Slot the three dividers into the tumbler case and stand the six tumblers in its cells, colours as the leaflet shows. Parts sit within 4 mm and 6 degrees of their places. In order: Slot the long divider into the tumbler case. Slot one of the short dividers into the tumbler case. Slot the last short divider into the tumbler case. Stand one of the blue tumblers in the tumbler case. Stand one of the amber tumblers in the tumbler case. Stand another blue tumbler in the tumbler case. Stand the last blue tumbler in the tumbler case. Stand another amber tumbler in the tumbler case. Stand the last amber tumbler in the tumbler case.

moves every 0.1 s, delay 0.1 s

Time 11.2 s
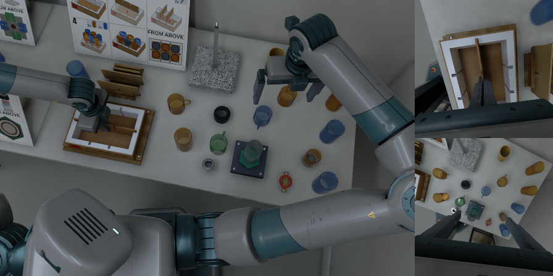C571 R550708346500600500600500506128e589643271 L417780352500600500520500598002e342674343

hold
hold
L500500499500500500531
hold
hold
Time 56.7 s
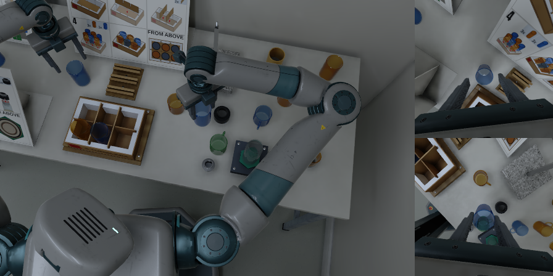C571 R495747354501600500583500555056e576695338 L389759402500600500583500555082e332679339

R433501503e440492538
R433501503
R433501503 L500499499
R433501503
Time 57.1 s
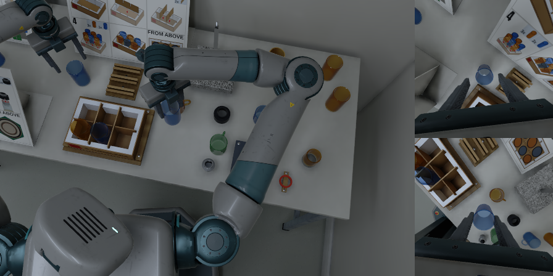C571 R471747356501600500583500555056e554692352 L388759402500600500583500555082e332679339

R434501503
R436501502
R444501502
R455501501
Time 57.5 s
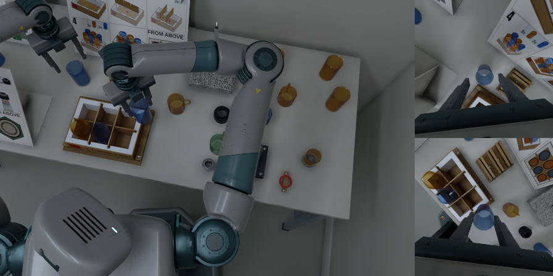C571 R447748357501600500583500555056e531691360 L388759402500600500583500555082e332679339

R471500501
R486499500
R496499500
hold
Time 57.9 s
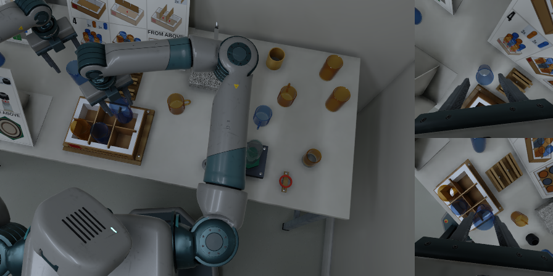C571 R435749358500600500583500555056e519691363 L388759402500600500583500555082e332679339

L501499499
hold
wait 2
R503499499 L502499499
hold
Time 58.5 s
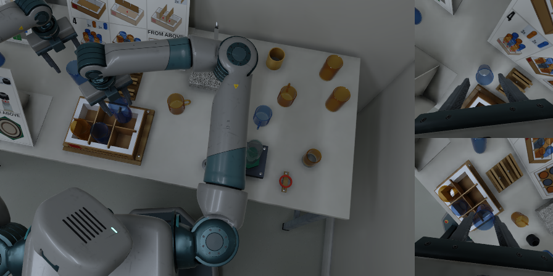C571 R435749358500600500583500555056e518691363 L388759402500600500583500555082e332679339

hold
hold
hold
R501509498 L501503499
R501520497 L502509499
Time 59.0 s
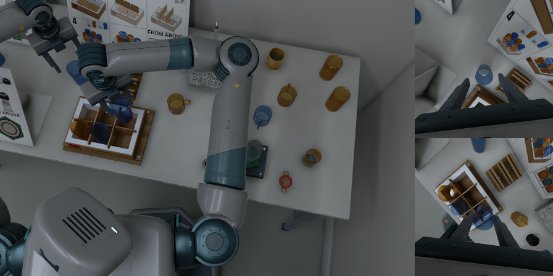C571 R435749358500600500583500555056e519691363 L389759402500600500583500555082e332679339

R501531497 L502515499
R501535498 L502517499
R501536499e502521502 L501518499
R501533499 L501518498
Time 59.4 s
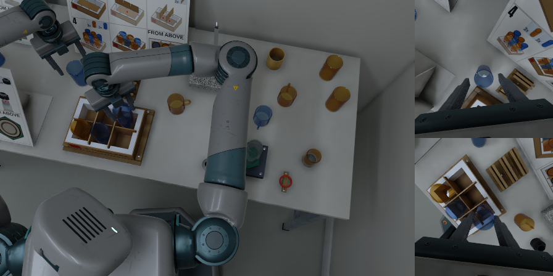C571 R435760357500600500583500555056e519697363 L389764402500600500583500555082e332682340

R500526499 L501516498
R500518498 L501512499
R500509499 L500507499
R501503499
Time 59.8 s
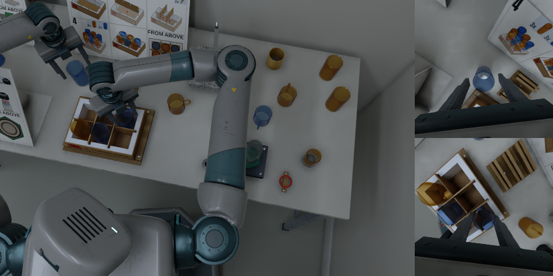C571 R435769357500600500583500555056e519702364 L389770402500600500583500555082e332685341

hold
L501499499500500500460
L501499499500500500460
L501499499500500500460
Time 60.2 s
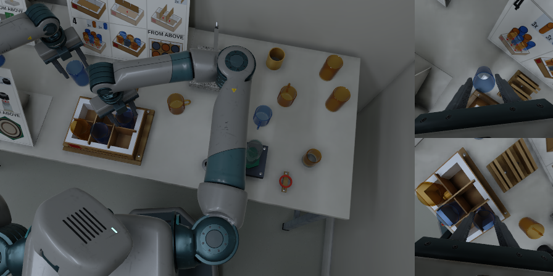C571 R435769357500600500583500555056e519703364 L389770402500600500583500555056e332685341

L501499499500500500490
L501499499500500500490
L501499499500500500490
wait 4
R501500499500500500526
hold
hold
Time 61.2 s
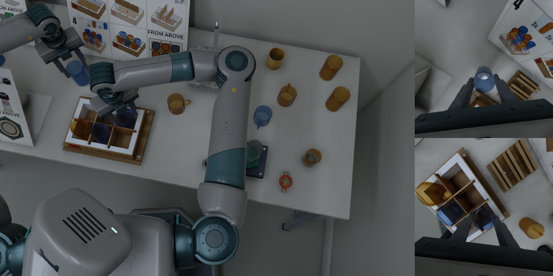C571 R435769357500600500583500555058e520703364 L389770402500600500583500555056e332685341

hold
R501493499 L501493499
R501482499 L501484499
R504468500 L501469498e502484497
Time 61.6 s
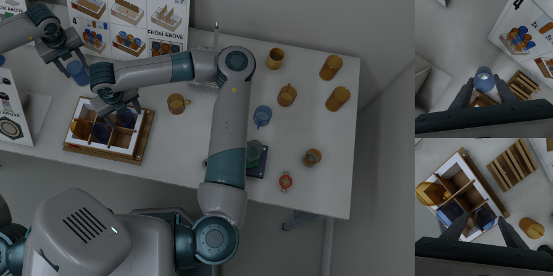C571 R435769357500600500583500555082e520703364 L389770402500600499583500555056e332685341

R511456500 L502457495e503477495
R525458501 L504449488
R543470503 L508447479
R556485505 L512452470
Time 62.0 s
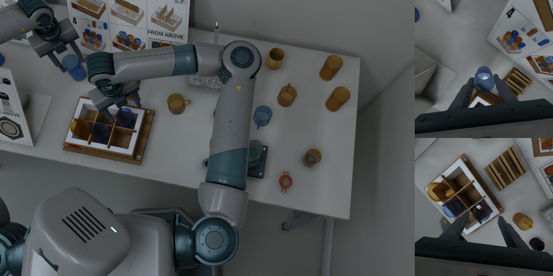C571 R439756358500600500583500555082e523695363 L389757401500600500583500555056e332678338

R563495506 L516461460
R565500506 L518473451e493479486
R566502506 L519484446e493482487
R565502506 L519494445
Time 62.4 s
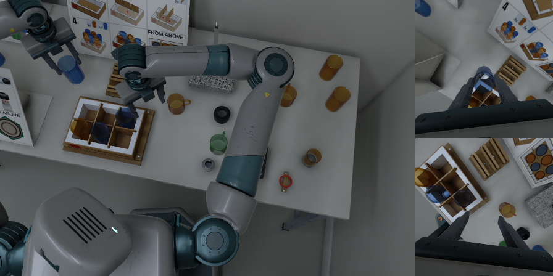C571 R459753360499600500583501555082e544695357 L394743388500600500583500555056e329669333

R565502506 L519501446
R565501506 L517503453
R565501506 L513504462
R565501506e549507462 L509503475
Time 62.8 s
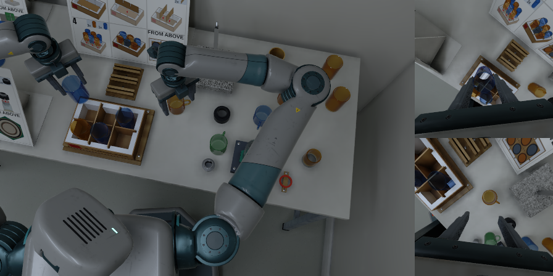C571 R482754363499600500583501555082e565698346 L401742370500600501583500555056e327665329

R565502506e546506460 L504501486
R565502506e542504459
R565502506 L500499498500500500500
R564501506
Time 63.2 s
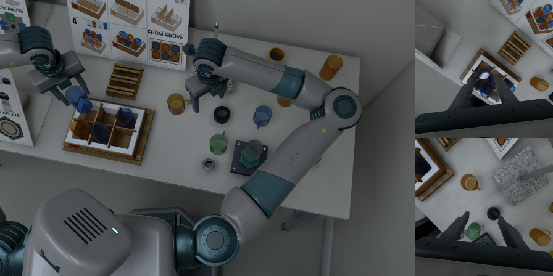C571 R505755365499600500583501555082e583701332 L403743364500600500583500555056e326664329

R564501506
R564501506
R564501506
R564501506
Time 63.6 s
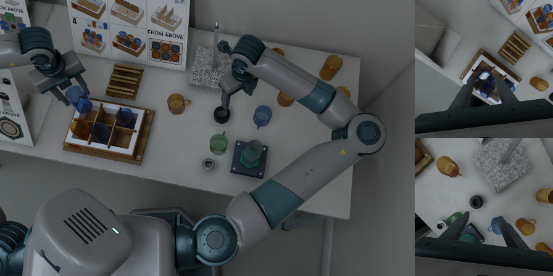C571 R528756368499600500583501555082e595703317 L403743364500600500583500555056e326664329

R564502506
R565501506
R565501506e513501472
R564501506e511500475
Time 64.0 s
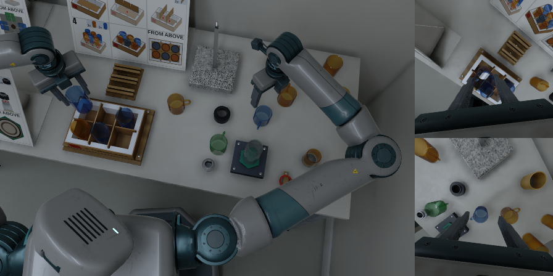C571 R551757371499600499583501555082e602705304 L403743364500600500583500555056e326664329

R564501506e508499480
R564501506
R564501506
R564501506
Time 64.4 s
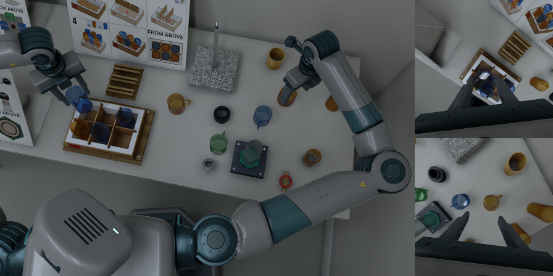C571 R575757373499600500583501555082e606705296 L403743364500600500583500555056e326664329

R563501506
R562501507
R561500506
R554500506
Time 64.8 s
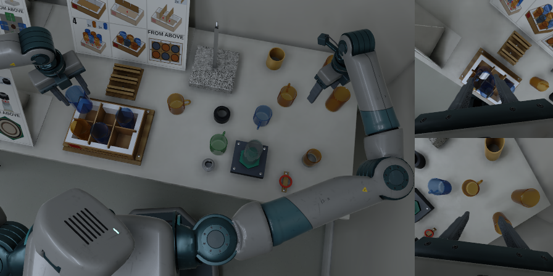C571 R597758376499600499583501555082e607706293 L403743364500600500583500555056e326664329

R542500504
R528500503
hold
hold
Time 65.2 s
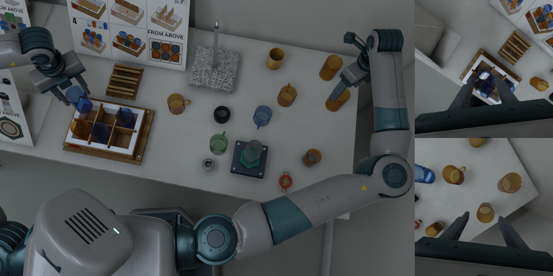C571 R614759378499600499583501555082e606706294 L403743364500600500583500555056e326664329

hold
hold
hold
hold
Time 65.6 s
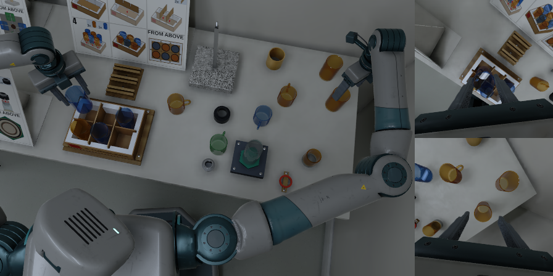C571 R615759378500600500583500555082e606706294 L403743364500600500583500555056e326664329

R498498499 L498499499
hold
hold
R498498499
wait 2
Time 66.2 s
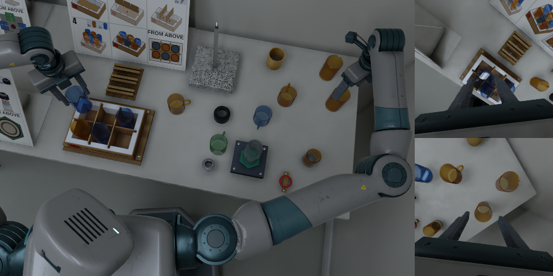C571 R615759378500600500583500555082e606706294 L403743364500600500583500555056e326665328

R498502499 L499509499e502502503
R498506499 L499519499e502507505
R497510499 L499528499e502512508
R497513499 L499532499e501516509
R498514499 L499535499e501519510
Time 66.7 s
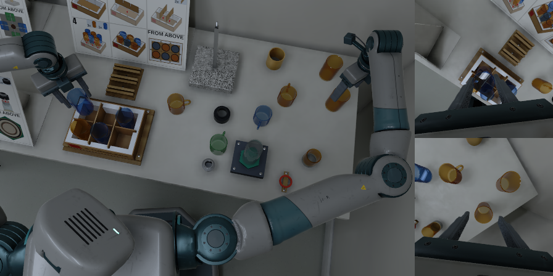C571 R614761378500600500583500555082e607707294 L403749364500600500583500555056e326666330

R499515499 L498537499e501520510
R499514498 L499536499
R499513499 L499532499
R499511499 L499525499
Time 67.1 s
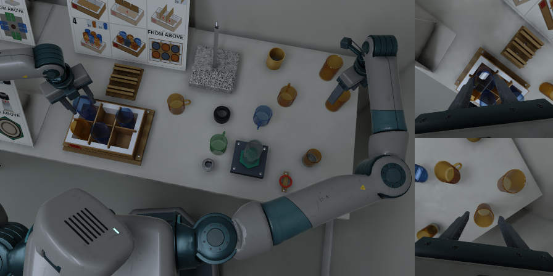C571 R614767378500600500583500555082e607708294 L403762364500600500583500555056e326673333

R499508499 L499517499
R499504499 L499509499
hold
hold
